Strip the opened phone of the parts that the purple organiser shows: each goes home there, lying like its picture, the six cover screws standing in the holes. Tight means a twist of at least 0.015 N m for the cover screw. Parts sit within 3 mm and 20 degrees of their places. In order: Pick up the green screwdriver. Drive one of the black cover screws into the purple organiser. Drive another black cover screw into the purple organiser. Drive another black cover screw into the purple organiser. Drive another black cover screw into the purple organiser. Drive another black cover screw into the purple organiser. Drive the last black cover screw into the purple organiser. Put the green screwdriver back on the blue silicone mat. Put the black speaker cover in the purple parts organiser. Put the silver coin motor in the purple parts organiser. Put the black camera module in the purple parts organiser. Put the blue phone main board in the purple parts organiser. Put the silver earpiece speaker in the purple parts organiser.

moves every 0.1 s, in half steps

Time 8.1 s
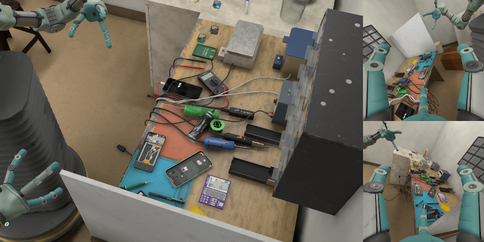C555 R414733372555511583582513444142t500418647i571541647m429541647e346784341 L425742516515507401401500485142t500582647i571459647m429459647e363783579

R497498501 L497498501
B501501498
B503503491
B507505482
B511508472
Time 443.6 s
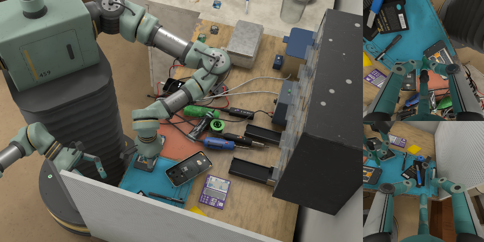C555 R438782389578550463450515415036t500474646i523513647m478512646e354729357 L478794417500600500407500537006t500514646i510495647m492497646e528727465

L499492502t500471480i475520478m522521479
L499490502t500474484i479518483m518519484
hold
L499490502t500473483
L499490502t500471481m519519483
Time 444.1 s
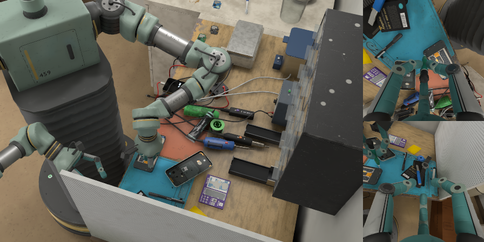C555 R438782389578550463450515415036t500474646i523513647m478512646e354729357 L478793417500600500407500536007t500514646i510495647m492497646e528726465

L499488502
L498490503
L496488502t500472482
L497488501
hold
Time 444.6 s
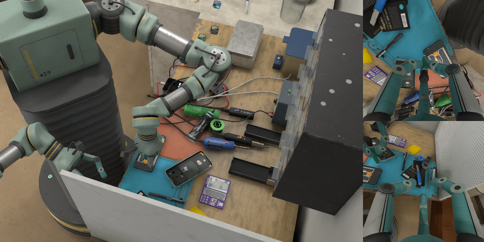C555 R438782389578550463450515415036t500474646i523513647m478512646e354729357 L478791417500600500407500537007t500514646i510495647m492497646e528724464

L499494502
L499496502
hold
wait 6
L497504501500546500500e498522503
L497510501500594500500
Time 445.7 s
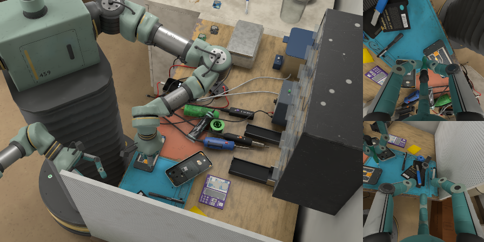C555 R438782389578550463450515415036t500474646i523513647m478512646e354729357 L478791417500600500407500537007t500514646i510495647m492497646e528724464

L494510501500634500500
L494504501500644500500t500469479i475520478m523520479
L493498503500646500500t500467477i472521475m526522475e493530503
L493498503500646500500t500466475i469523471m529523471
L492498505500646500500t500466476
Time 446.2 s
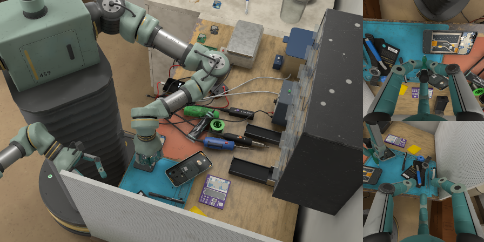C555 R438782389578550463450515415036t500474646i523513647m478512646e354729357 L477793417500600500486500599006t500514646i510495647m492497646e527731465

L495498504500646500500
L496498507500646500500e494528506
L497496505500646500500e493532507
L498498506500646500500
L498496506500646500500
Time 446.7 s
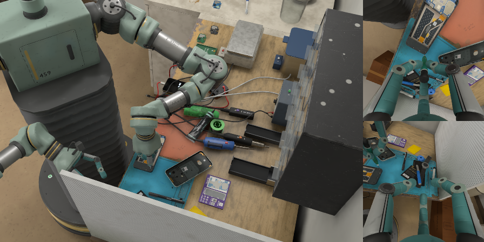C555 R438782389578550463450515415036t500474646i523513647m478512646e354729357 L476793417500600500580500560006t500514646i509495647m492497646e526737467

L498498506500646500500
L498498506500646500500e492532509
L501498506498646499500
L501498506500646500500
L502498504500646500500e489534510
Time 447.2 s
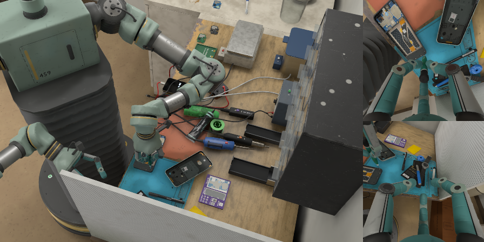C555 R438782389578550463450515415036t500474646i523513647m478512646e354729357 L477793418500600500591500459006t500514646i509495647m492497646e524742469

L503496502500646500500
L503498502500646500500
L504498501498644499500e484536506
L504498501500644500500
L503498499500646500500e478542505
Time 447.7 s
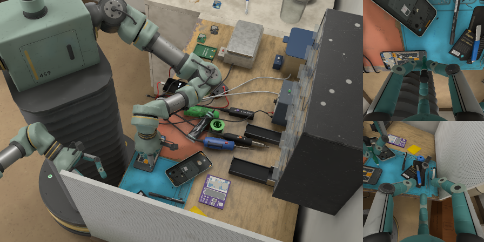C555 R438782389578550463450515415036t500474646i523513647m478512646e354729357 L478793418500600500508500400006t500514646i509495647m492497646e522749470

L502496497500646500500
L501496496500646500500
L499498497500646500500e474540500
L499498497500638500500
L498500499498598499500
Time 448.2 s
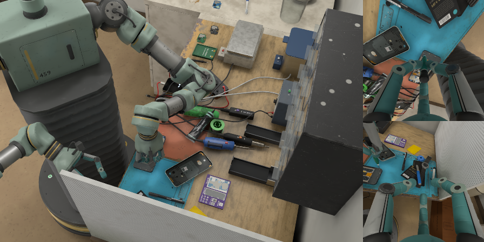C555 R438782389578550463450515415036t500474646i523513647m478512646e354729357 L478793418500600500417500444006t500514646i509495647m492497646e517757471

L500502500498552499500
hold
Lt500471480i475520478m523520478
Lt500474484i479518483m519518483
hold
Lt500473483
Lt500471481
hold
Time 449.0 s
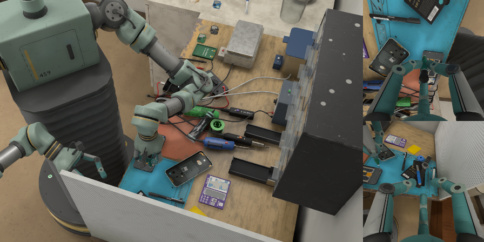C555 R438782389578550463450515415036t500474646i523513647m478512646e354729357 L478793417500600500406500465007t500514646i510495647m492497646e516759471

hold
L499498502t500472482e504494498
L499500502e504494498
L499506502e504496501
L499508502500492500500e502498501
L499506502500452500500e506490502
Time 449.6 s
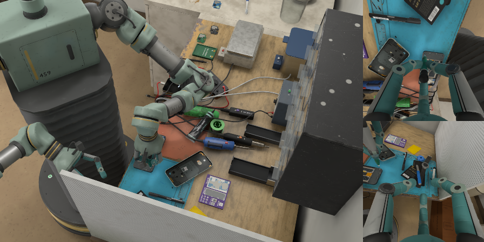C555 R438782389578550463450515415036t500474646i523513647m478512646e354729357 L478794417500600500407500464007t500514646i510495647m492497646e517758471

L498504506500406500500t500471481i477519480m521519481
L498504506500370500500t500469479i474521476m525521477
L497504508500358500500t500467476i471522472m528522473e519472500
L496504507502354501500i469523471m529523471e517476499
L496504507502354501500e514476497
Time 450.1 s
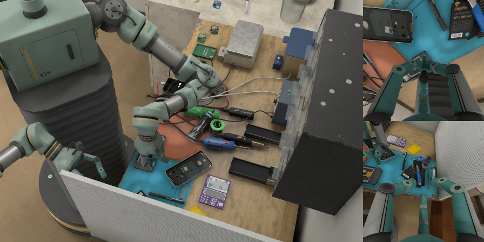C555 R438782389578550463450515415036t500474646i523513647m478512646e354729357 L478795418500600500474500403006t500514646i509495647m492497646e520752471

L495500504500352500500e516470494
L494500506500354500500
L493500503500352500500
L493500503500354500500e510474492
L494500501500354500500
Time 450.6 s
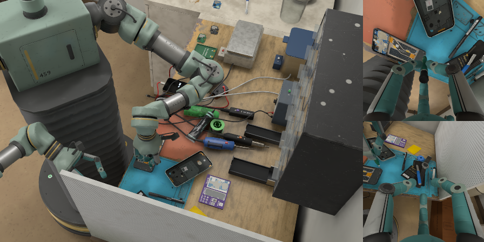C555 R438782389578550463450515415036t500474646i523513647m478512646e354729357 L477795418500600500572500431006t500514646i509495647m492497646e524745470

L494500501500354500500
L496500499500354500500e507478490
L494500498499354502500
L497500498499354502500
L498500496500354500500
